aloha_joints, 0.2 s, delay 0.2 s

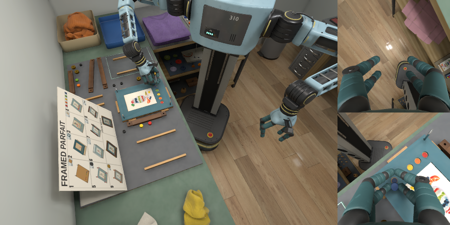R joints 80 99 -115 130 101 -52 12, 273 -268 845, -5 50 -87, 100 9 0, 0, tips 19 -5 130, 19 9 130, -19 17 131, -19 -13 131. L joints 90 90 -100 130 -105 75 -38, 390 344 929, 20 3 -98, 17 -98 0, 56, tips 19 36 131, 19 -36 131, -19 -36 131, -19 36 131. Torso joints 703. Base. Camera 888 107 1636, -49 -23 -84, -42 91 -1
[1.579, 1.573, -1.744, 2.269, -1.837, 1.316, -0.664, 0.50, 0.019, 0.036, 0.131, 0.019, -0.036, 0.131, -0.019, -0.036, 0.131, -0.019, 0.036, 0.131, 1.404, 1.730, -2.002, 2.262, 1.761, -0.913, 0.211, 0.00, 0.019, -0.005, 0.130, 0.019, 0.009, 0.130, -0.019, 0.017, 0.131, -0.019, -0.013, 0.131, 0.703, 0.000, 0.000, 0.000]

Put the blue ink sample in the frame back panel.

[1.579, 1.572, -1.745, 2.268, -1.836, 1.316, -0.664, 0.50, 0.019, 0.037, 0.131, 0.019, -0.036, 0.130, -0.019, -0.036, 0.130, -0.019, 0.036, 0.130, 1.390, 1.700, -2.018, 2.262, 1.738, -0.876, 0.238, 0.00, 0.019, -0.003, 0.130, 0.019, 0.007, 0.130, -0.019, 0.012, 0.130, -0.019, -0.009, 0.130, 0.703, 0.000, 0.000, 0.000]
